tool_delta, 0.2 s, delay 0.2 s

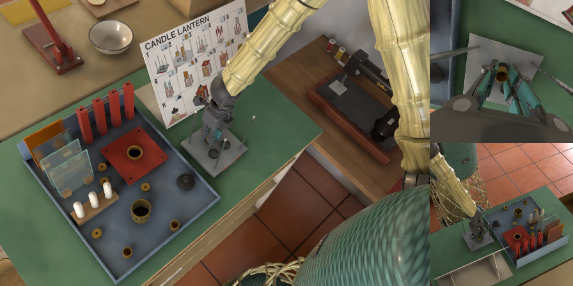R 159 1000 639, -1 100 0, 71 0 70, 22. Base. Camera 1056, 14 85 51, 99 -17 0

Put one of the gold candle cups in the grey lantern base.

R500501511500500500494 B500500500
